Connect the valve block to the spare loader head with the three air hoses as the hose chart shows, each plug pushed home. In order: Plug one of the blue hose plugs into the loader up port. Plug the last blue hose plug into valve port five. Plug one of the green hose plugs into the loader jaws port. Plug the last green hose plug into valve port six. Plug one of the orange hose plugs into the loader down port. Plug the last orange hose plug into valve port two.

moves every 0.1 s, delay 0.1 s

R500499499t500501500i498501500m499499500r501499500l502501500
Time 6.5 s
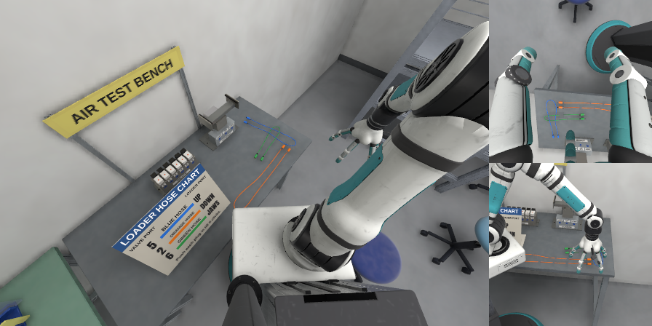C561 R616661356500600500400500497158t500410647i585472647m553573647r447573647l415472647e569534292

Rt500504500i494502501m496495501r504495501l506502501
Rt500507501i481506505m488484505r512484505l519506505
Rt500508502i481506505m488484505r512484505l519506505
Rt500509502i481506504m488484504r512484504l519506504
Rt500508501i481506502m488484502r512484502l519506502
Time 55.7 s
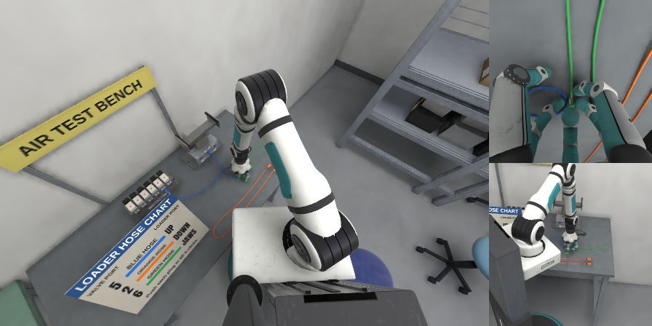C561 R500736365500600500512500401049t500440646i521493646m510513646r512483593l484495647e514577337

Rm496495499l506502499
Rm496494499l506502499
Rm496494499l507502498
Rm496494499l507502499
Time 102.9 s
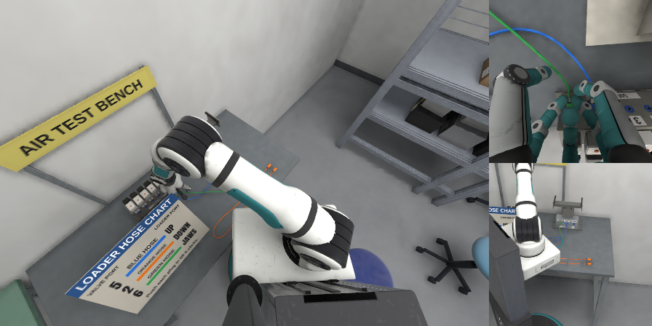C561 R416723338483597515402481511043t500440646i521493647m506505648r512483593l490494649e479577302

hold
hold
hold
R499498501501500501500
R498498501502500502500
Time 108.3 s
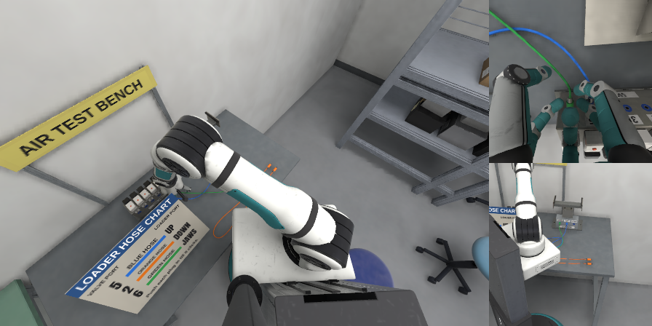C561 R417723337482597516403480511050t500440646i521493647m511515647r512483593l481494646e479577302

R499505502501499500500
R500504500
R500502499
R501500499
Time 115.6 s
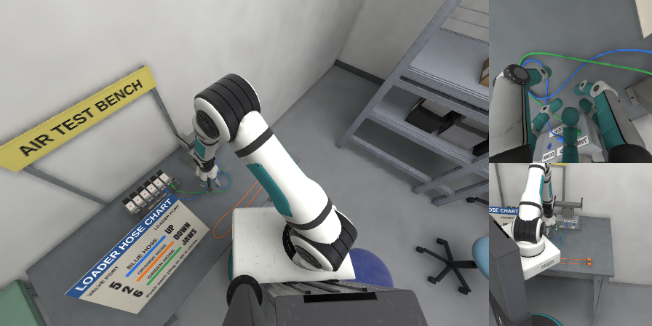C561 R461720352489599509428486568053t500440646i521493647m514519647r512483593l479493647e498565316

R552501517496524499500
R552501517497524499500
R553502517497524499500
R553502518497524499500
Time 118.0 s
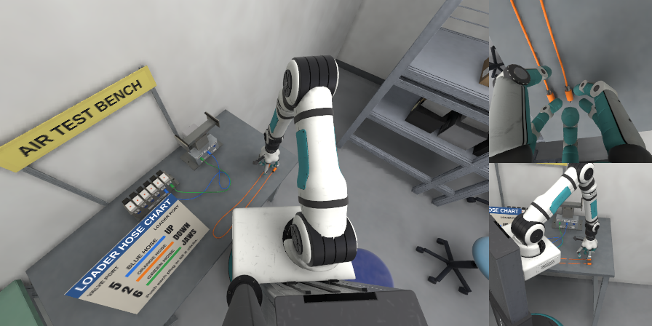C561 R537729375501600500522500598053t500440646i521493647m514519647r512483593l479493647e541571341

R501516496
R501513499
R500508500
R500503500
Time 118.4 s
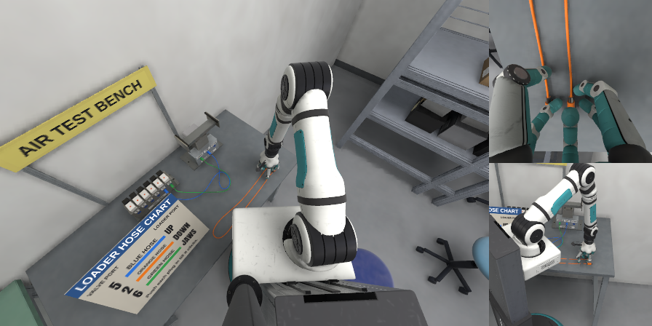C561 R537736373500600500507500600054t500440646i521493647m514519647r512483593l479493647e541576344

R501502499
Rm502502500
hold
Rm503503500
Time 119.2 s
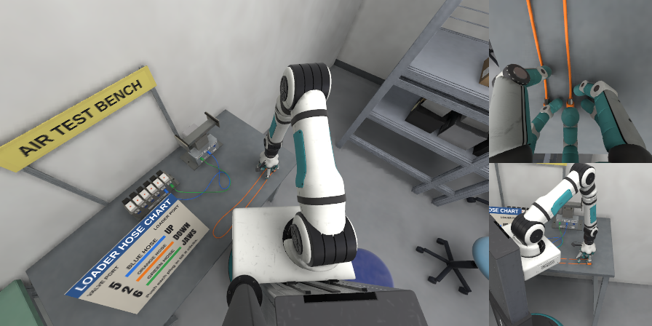C561 R537737374500600499507501600056t500440646i521493647m516521646r512483593l479493647e541577344

R501500499m497497500
R501499498m496496500
R501499498i500499500m495496499l500500499
Rt500501500m499499500
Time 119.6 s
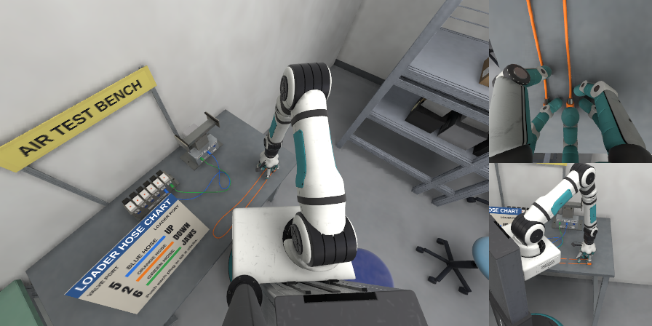C561 R537736373500600500507500600052t500440646i521494647m512518647r512483593l478493647e541576344

R501499499m502502500
hold
hold
Rm496494500l506502500
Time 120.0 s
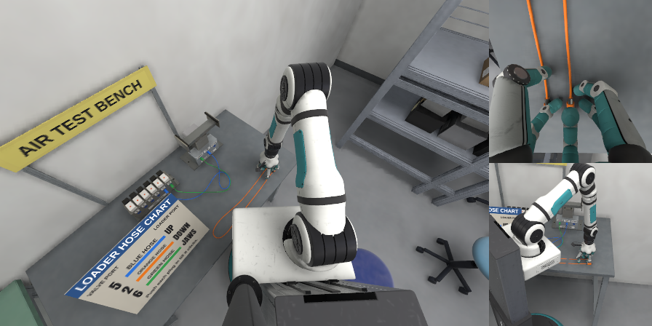C561 R537736373500600500507500600053t500440646i521493647m514519647r512483593l479493646e541576344

Rm496495500
Rm496495500l506502500
Rm496495500l506502500
Rm496494500l506502500
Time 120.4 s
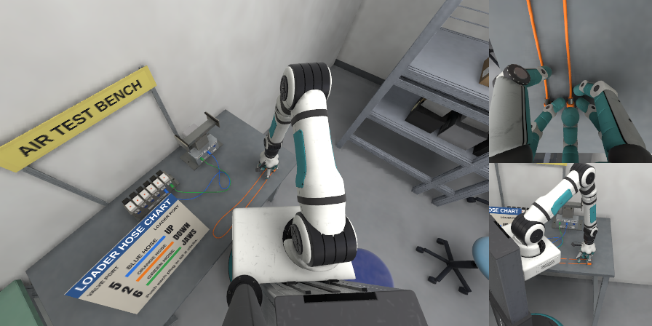C561 R537736373500600500507500600049t500440646i521493647m510514647r512483593l484495646e541576344

Rm496494499l506502499
Rm496495499l507502499
Rm496495499l506503499
Rm496495499l506503499
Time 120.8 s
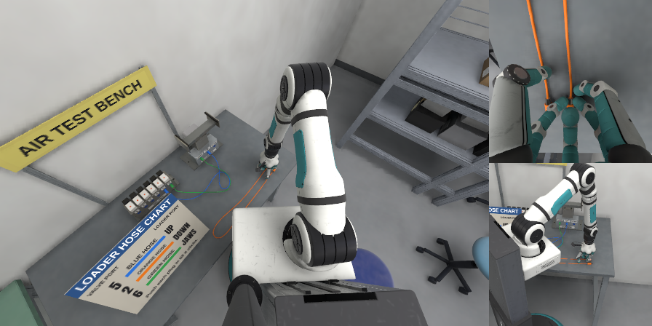C561 R537736373500600500507500600045t500440646i521493647m507509648r512483593l490496647e541576344

Rm495495498l507504498
Rm493493496l509506495
Rm492491494l512508492
Rm491491493l510508493
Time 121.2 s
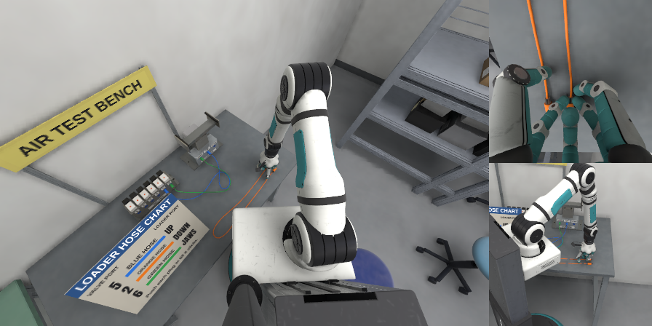C561 R537736374500600500507500600044t500441646i521493647m507508649r512483593l491496648e541576344

hold
hold
hold
R501499499
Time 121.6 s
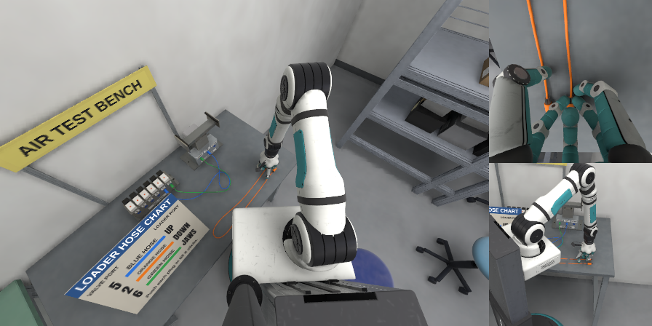C561 R537736374500600500507500600044t500441646i521493647m507508649r512483593l492496648e541576344

R501498499
R501496499
R501494499
R501490499
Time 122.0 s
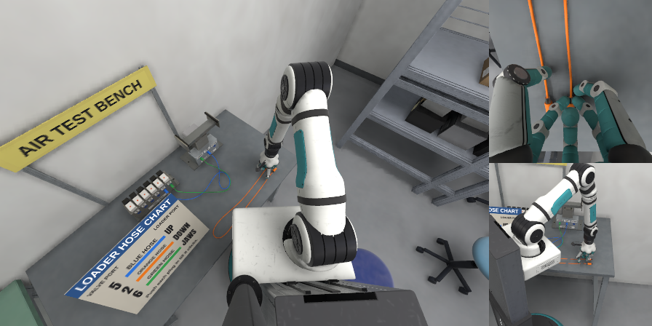C561 R537735373500600500507500600044t500441646i521493647m507508649r512483593l492497648e541575343

R501487500
R501486499
R501486499
R501488499
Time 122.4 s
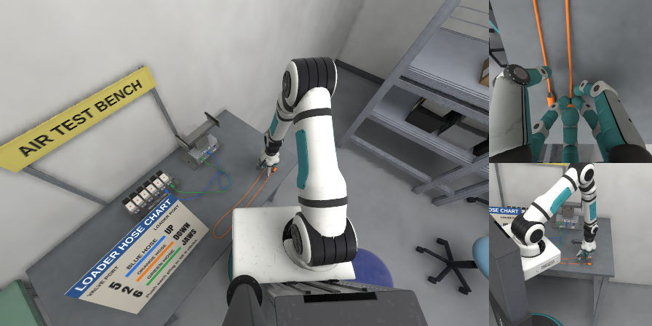C561 R537730373500600500507500600044t500441646i521493647m507508649r512483593l492497648e541571342

R501491500
hold
R501498499
hold
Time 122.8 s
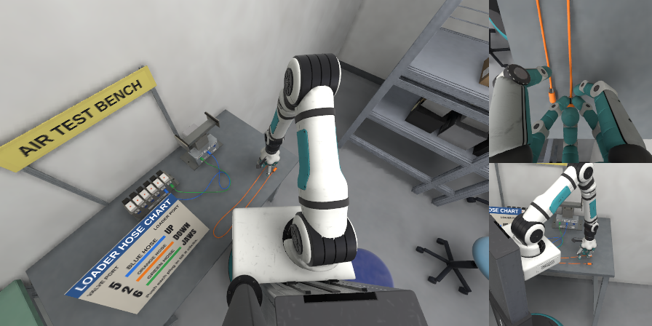C561 R537727374500600500507500600044t500441646i521493647m507508649r512483593l492497648e541569340

hold
R492499501500494500500
R483499503500487500500
R472498506501479500500
R464498509501474501500
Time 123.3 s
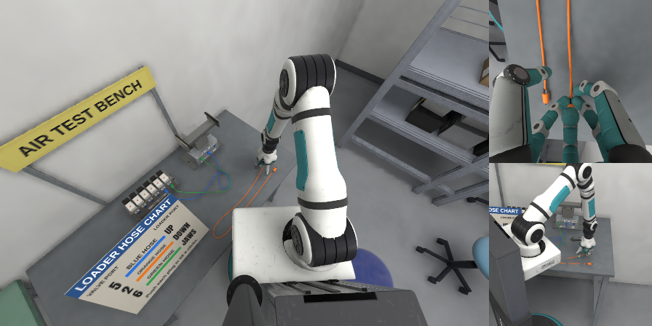C561 R532727375500600500494500600044t500441646i521493647m507508649r512483593l492497648e539569340

R459498510501470501500
R458497510501469501500
R458497510501468501500
R458497510502468501500
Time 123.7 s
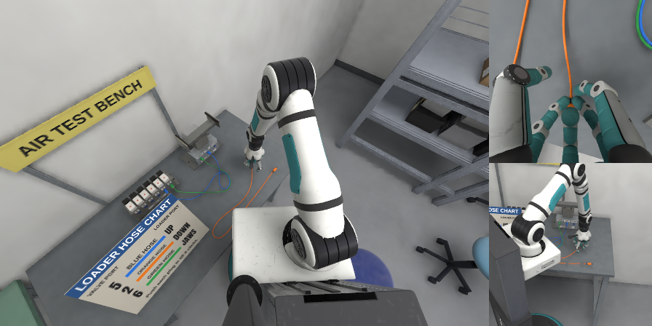C561 R512726380499600501447498585044t500441646i521493647m507508649r512483593l492497648e526571338

R458498510502468501500
R457497510502469501500
R457497510501469500500
R458497510502469500500
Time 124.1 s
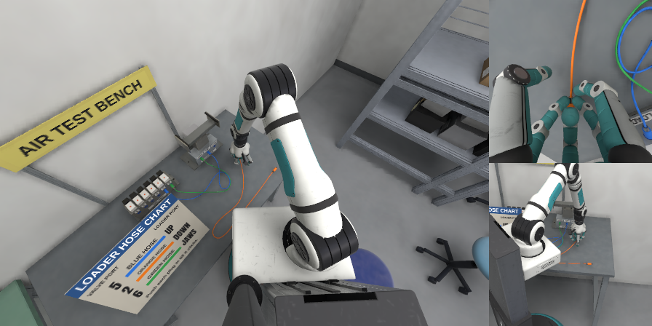C561 R496726384498600503417496556044t500441646i521493647m507508649r512483593l492497648e519574337

R459498510502469501500
R461497509502470501500
R466497508502475500500
R472498507502480500500
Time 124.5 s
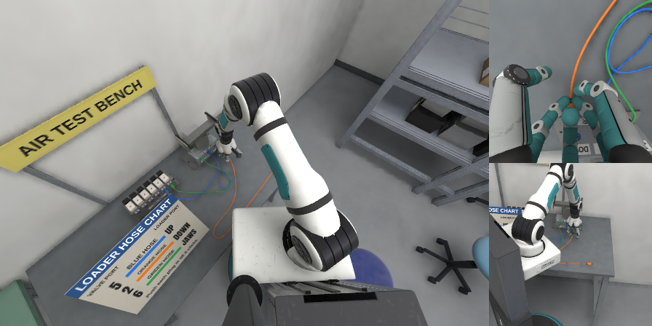C561 R478725389496600504401496515044t500441646i521493647m507508649r512483593l492497648e511578336

R481499504501485500500
R488498502501490501500
R495498501500495501500
hold
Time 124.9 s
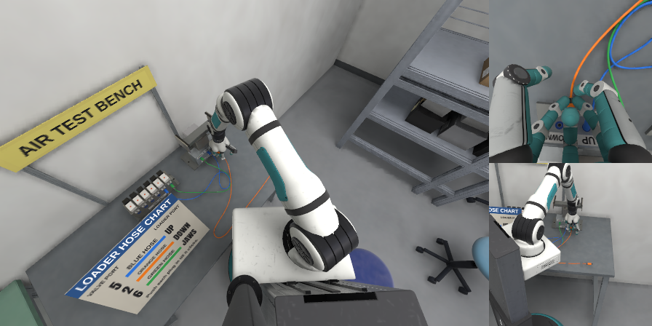C561 R471725391496600504400496495044t500441646i521493647m507508649r512483593l492497648e507581335

R501499499
hold
hold
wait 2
R504497505501505501500
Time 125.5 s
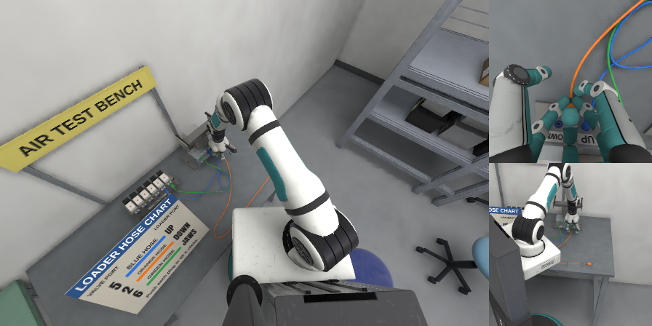C561 R470725391495600504400496494044t500441646i521493647m507508649r512483593l492497648e507582335

R506495510501510502500
R503496512501509502500
R498498509
R497499504
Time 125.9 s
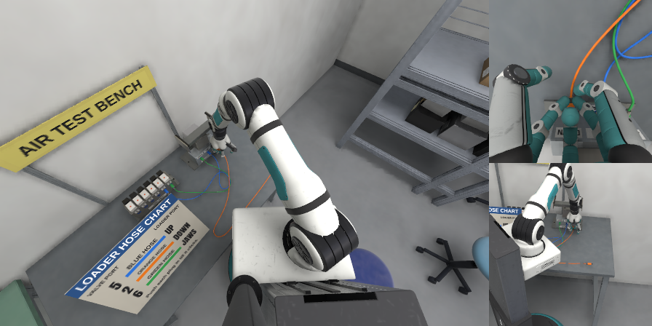C561 R471724395494600506400493505044t500441646i521493647m507508649r512483593l492497648e508582336

hold
hold
R501499499501501501500
hold
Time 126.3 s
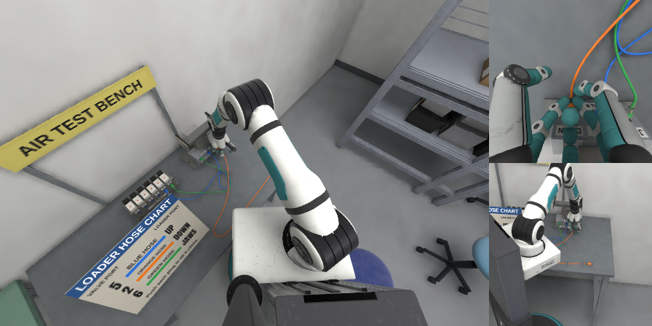C561 R471724396494600506400493505044t500441646i521493647m507508649r512483593l492497648e508583336

R501499499500500500500
hold
hold
R500498500500501500500
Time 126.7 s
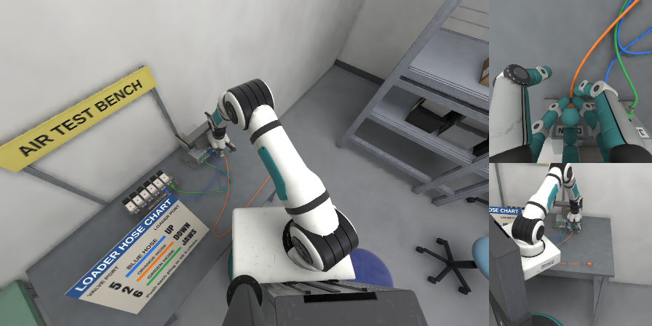C561 R470724396494600506400493505044t500441646i521493647m507508649r512483593l492497648e508583336

R498498501
R498498501500501500500
R499499501
R499499501
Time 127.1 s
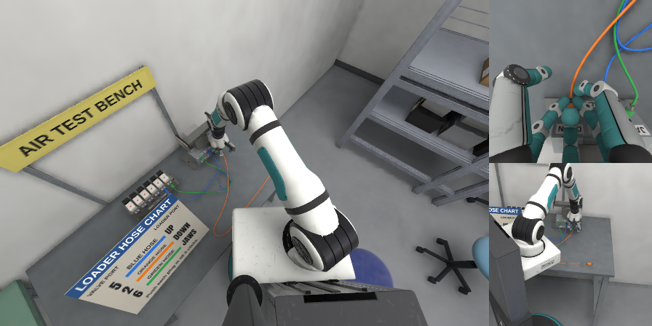C561 R469724397494600506400493507044t500441646i521493647m507508649r512483593l492497648e508583336

R499499501
hold
R499498501
R499498501
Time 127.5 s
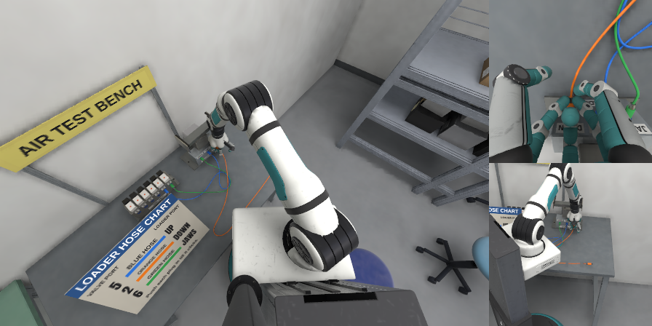C561 R469724397494600506400493507044t500441646i521493647m507508649r512483593l492496648e507584336

R499498501
R499498501501500502500
R500497501503500503500
R500496500504500504500
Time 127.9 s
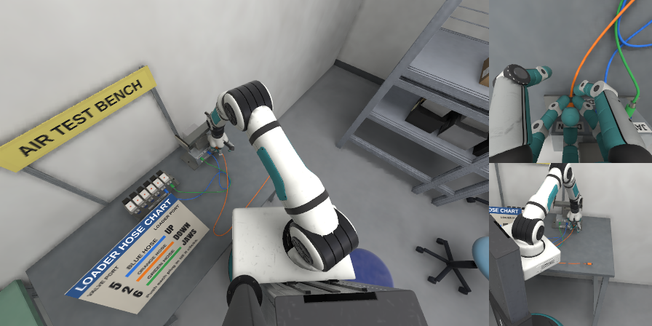C561 R468724398493600506401492507044t500441646i521493647m508507648r512483593l493495647e507584336

R500496500504500505500
R500496500504500505500
R500496500504500505500
R500497500504500505500
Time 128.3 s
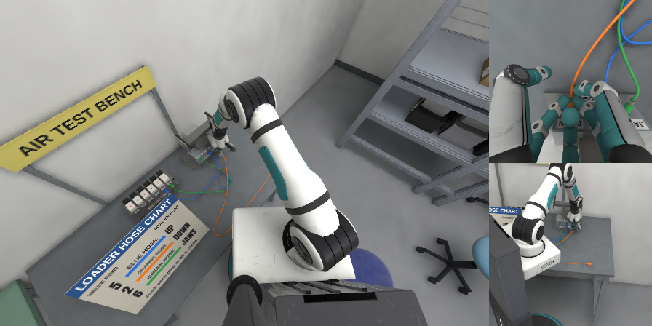C561 R468723398487598512401486506044t500441646i521493647m508507648r512483593l493495647e509581336

R500497500504500505500
R500497501503500503500
R500497501
hold
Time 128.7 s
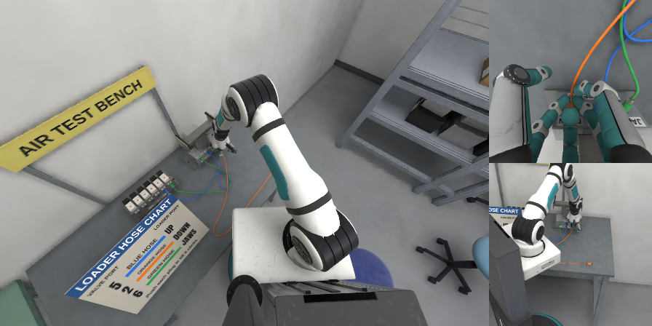C561 R468723398482597516402481505044t500441646i521493647m508506648r512483593l493495647e510579336

hold
R499498501501500501500
R498498502502500502500
R497497503503500503500
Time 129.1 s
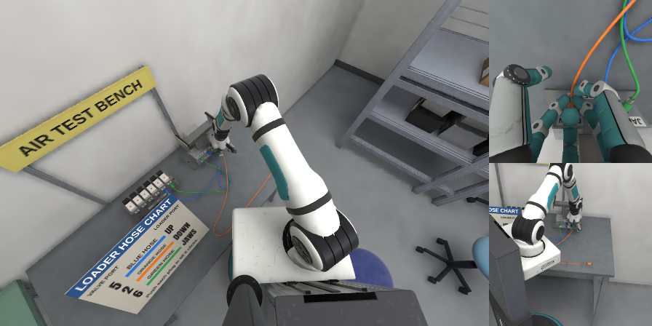C561 R468723398481597516402480505044t500441646i521493647m509506648r512483593l494494647e510579336

R497497503503500504500
R496497504503500504500
R496498505503500503500m493502498l499506498
R496498505503501502500m490505498l497510498
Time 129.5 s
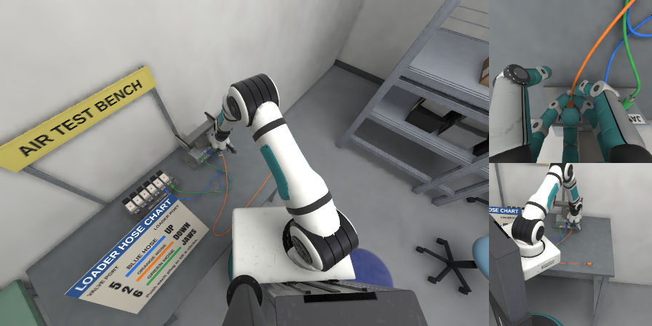C561 R467722399477596519403476505045t500441646i521493647m511504648r512483593l496492646e510579336

R496497505502501502500m490505498l496510499
R496497505502500502500m489503497l498510498
R496497505m488502497l500511499
Rm488501497l501511499
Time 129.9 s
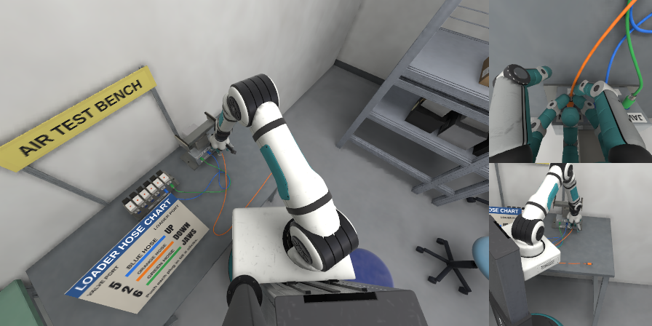C561 R466723399476595521403475504045t500441646i521493647m510504646r512483593l494492645e510579336

hold
hold
hold
hold
R498498504
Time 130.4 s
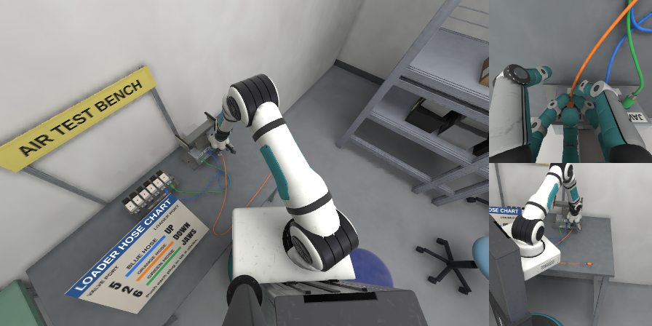C561 R466722399476595521403475504045t500441646i521493647m510504647r512483593l495492645e510579336

hold
R498498504
hold
R498498504
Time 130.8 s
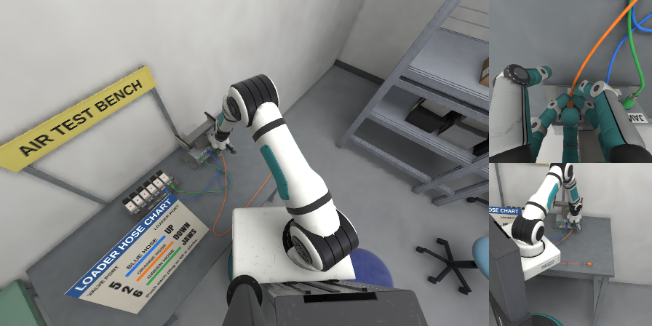C561 R466723400476595521403475504045t500441646i521493647m510504647r512483593l495492646e510580336

hold
hold
R498497504
hold
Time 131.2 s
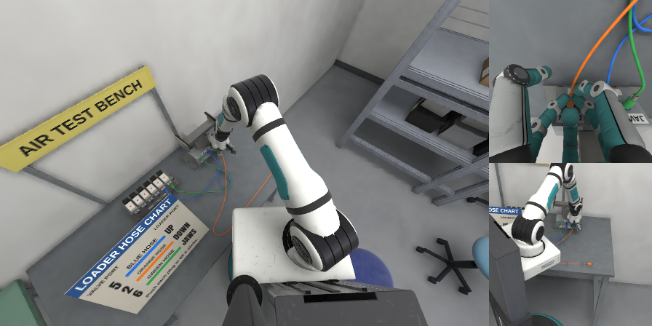C561 R466723400476595521403475504045t500441646i521493647m510504647r512483593l495492646e510580336

hold
R500497502500500500500
R502496500499500499500
R503497498498500497500
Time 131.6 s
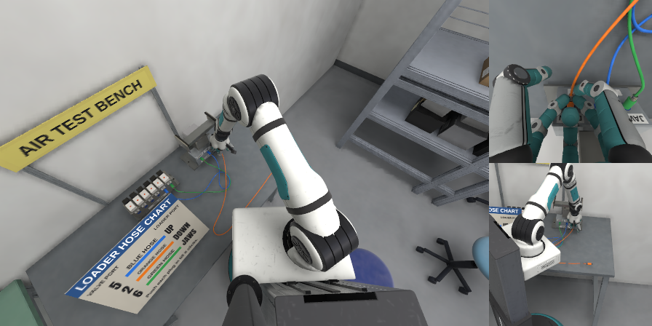C561 R467723399477595519403476504044t500441646i521493647m509506647r512483593l493494646e510579336

R504497497497501496500
R505497497498501497500
R505498497499500498500
R504498497m498495498l506501497
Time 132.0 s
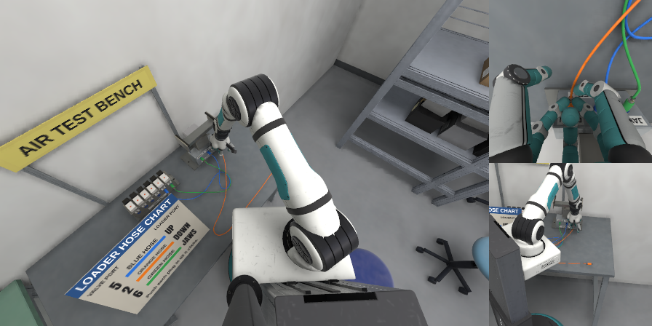C561 R469723398481597516402480505045t500441646i521493647m505510648r512483593l490499647e510579335

Rm499491497l510499495
Rm499488496l513498493
Rm498489496l512499493
Rm505504501l494496501
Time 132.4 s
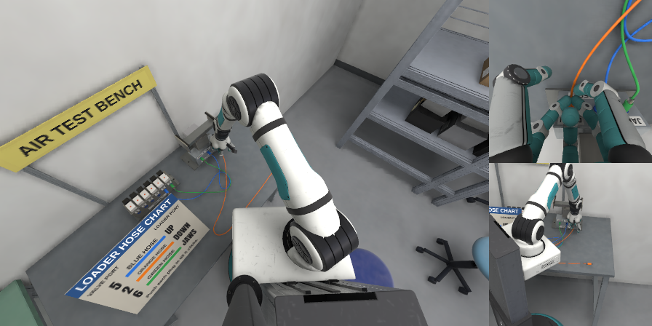C561 R469722398482597516402481505043t500441646i521493647m507503647r512483593l498495644e510579335

Rm502507501l493500501
Rm500508501l492502501
Rm501507501l493501501
Rm503506500l493500500
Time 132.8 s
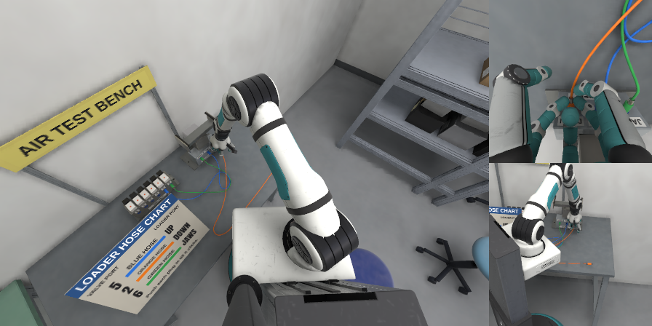C561 R469722398482597516402481505046t500441646i521493647m508510648r512483593l491496644e510579335

Rm503506500l492499501
Rm503506500l491498502
Rm504506500l493498502
Rm503504499
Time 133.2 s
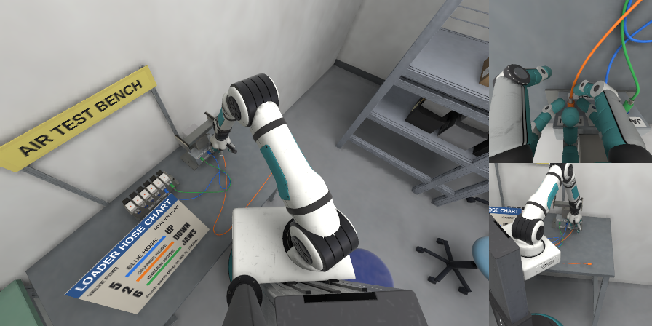C561 R469722398482597516402481505051t500441646i521493647m512516647r512483593l482494646e510579335

hold
hold
R508491497499507501500
R517485493498514502500
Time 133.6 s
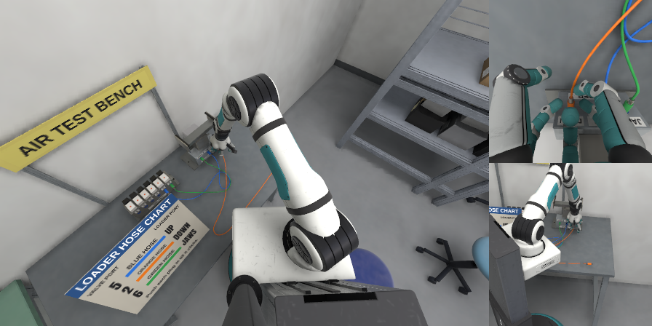C561 R469722397482597516402481506053t500441646i521493647m514519646r512483593l479493647e510579335

R530485489495522502500
R540491486493528502500
R547497484492532502500
R549500483492534501500
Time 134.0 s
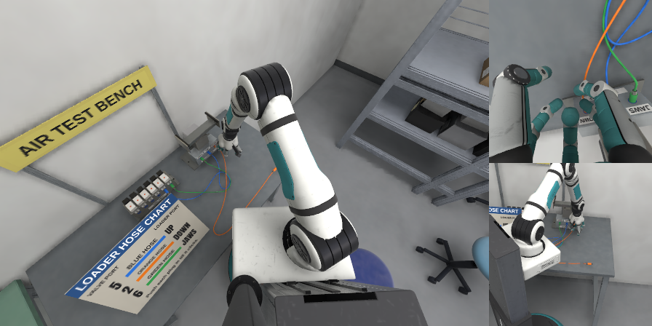C561 R485718392485598514414480547053t500441646i521493647m514520646r512483593l479493647e518570334

R550502483492534500500
R551503482492534500500
R551504482493534500500
R551504483493534499500
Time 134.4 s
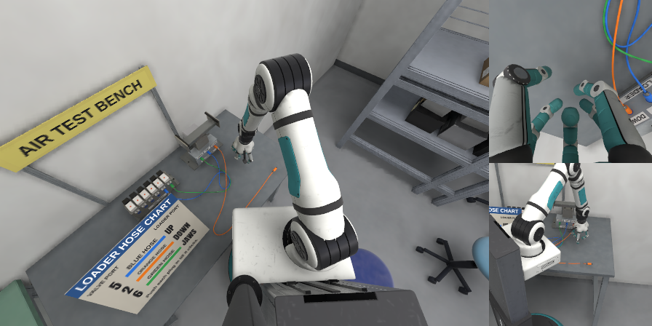C561 R504719386489599510443486581053t500441646i521493647m514520646r512483593l479493647e525567335

R551505483494534498500
R551505483494534498500
R551505482494534498500
R550505483495533497500
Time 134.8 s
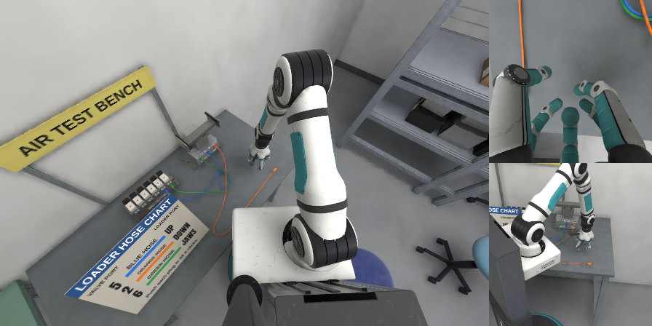C561 R528722377495600504496496600053t500441646i521493647m514520646r512483593l479493647e537565337

R544506485496529497500
R536507487497524497500
R524508491498517498500
R514508495499509499500
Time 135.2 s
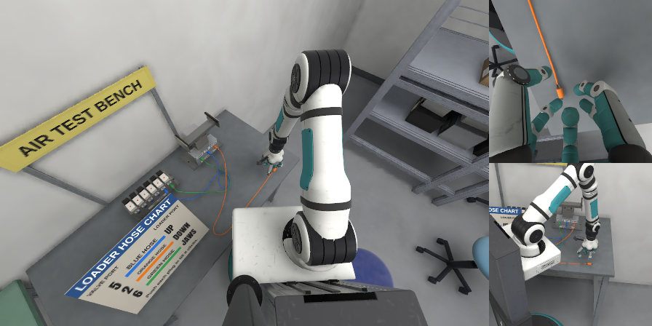C561 R543725372500600500532500595053t500441646i521493647m514520646r512483593l479493647e545566338

R506505498500504499500
hold
hold
hold
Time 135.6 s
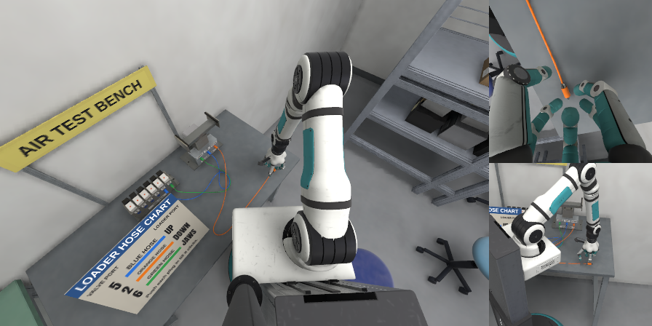C561 R544726372500600500535500594053t500441646i521493647m514520646r512483593l479493647e546567339

R501499499
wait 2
R502503495500491500500
R502508490500483500500
R503513488500480501500
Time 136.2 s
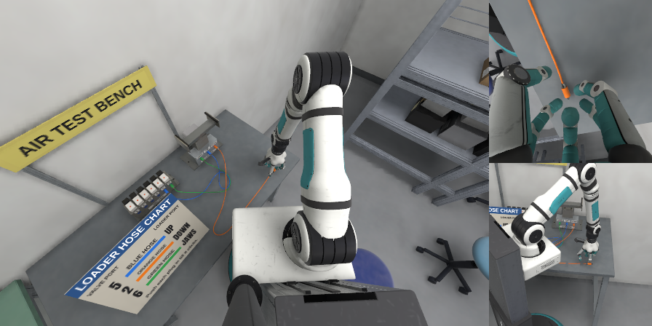C561 R544727371501600500527500596053t500441646i521493647m514520646r512483593l479493647e546568340

R503516490500480501500
R502516493500487500500
R501515497
R500511499
